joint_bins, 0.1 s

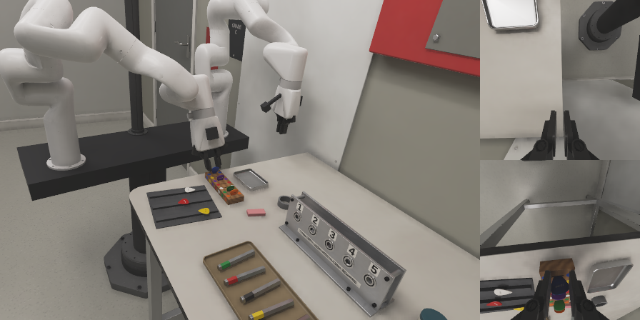R joints 163 -32 -113 121 -67 45 -79, 465 35 53, 37 6 -93, 15 98 12, 25. L joints -7 -8 7 130 1 58 -99, 479 330 140, 0 0 -100, -99 13 0, 10. Camera 1190 -485 537, -66 59 -46, 61 78 11

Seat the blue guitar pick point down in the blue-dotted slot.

129 127 127 127 127 128 129 48 128 128 128 128 128 128 128 29
